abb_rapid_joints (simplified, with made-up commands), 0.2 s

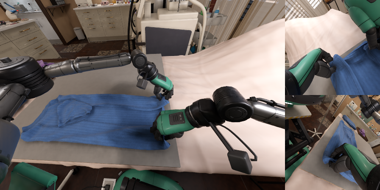R joints 83 52 -78 135 93 -57 -24, 311 -2 829, -2 7 -100, -19 98 7, 5, tips 16 41 122, 21 59 125, 4 62 124, -12 59 122, -28 59 109. L joints 100 44 -90 107 97 -55 -19, 486 28 829, -1 4 -100, -19 98 5, 3, tips 16 -41 122, 21 -58 124, 4 -60 124, -12 -57 122, -28 -59 109. Torso joints 154. Base. Head 15 35. Camera 189 23 1190, 63 21 -75, 25 -97 -6
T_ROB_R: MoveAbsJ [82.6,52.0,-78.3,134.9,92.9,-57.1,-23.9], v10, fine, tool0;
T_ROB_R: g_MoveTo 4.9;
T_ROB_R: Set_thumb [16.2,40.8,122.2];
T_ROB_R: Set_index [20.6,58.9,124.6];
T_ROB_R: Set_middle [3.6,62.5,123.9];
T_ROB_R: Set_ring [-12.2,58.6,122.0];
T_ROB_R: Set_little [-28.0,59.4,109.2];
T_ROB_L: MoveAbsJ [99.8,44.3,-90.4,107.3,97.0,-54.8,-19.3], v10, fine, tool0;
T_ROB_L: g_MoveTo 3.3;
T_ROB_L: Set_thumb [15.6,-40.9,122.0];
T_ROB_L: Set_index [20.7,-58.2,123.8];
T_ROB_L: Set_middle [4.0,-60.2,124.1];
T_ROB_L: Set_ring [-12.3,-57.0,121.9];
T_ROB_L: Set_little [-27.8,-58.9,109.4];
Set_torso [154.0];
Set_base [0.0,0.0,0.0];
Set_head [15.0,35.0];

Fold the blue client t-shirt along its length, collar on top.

T_ROB_R: MoveAbsJ [87.2,48.5,-78.3,134.7,94.1,-59.4,-19.0], v150, fine, tool0;
T_ROB_R: g_MoveTo 0.0;
T_ROB_R: Set_thumb [16.2,47.6,120.1];
T_ROB_R: Set_index [20.4,53.5,122.8];
T_ROB_R: Set_middle [3.7,60.8,123.8];
T_ROB_R: Set_ring [-12.1,56.6,122.0];
T_ROB_R: Set_little [-27.9,59.3,109.2];
T_ROB_L: MoveAbsJ [101.8,47.1,-89.5,108.9,100.4,-55.8,-20.7], v150, fine, tool0;
T_ROB_L: g_MoveTo 0.0;
T_ROB_L: Set_thumb [16.3,-46.1,120.2];
T_ROB_L: Set_index [20.6,-54.8,122.7];
T_ROB_L: Set_middle [4.0,-58.2,124.1];
T_ROB_L: Set_ring [-12.3,-56.9,121.9];
T_ROB_L: Set_little [-27.8,-57.9,109.4];
Set_torso [152.9];
Set_base [0.0,0.1,0.0];
